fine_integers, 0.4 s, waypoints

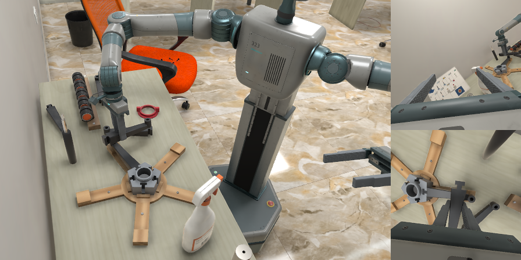R 578 -362 122, 5 16 -99, -31 -94 -17, 35. L 562 405 466, 68 -73 -7, -69 -60 -41, 128. Base. Camera 1264 358 1092, -64 -35 -68, -56 82 9
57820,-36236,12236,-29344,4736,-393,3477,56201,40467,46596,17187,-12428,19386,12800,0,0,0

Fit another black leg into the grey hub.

57933,-20170,12065,-27233,12028,-952,2448,56236,40515,46564,17182,-12434,19397,12800,4,6,1
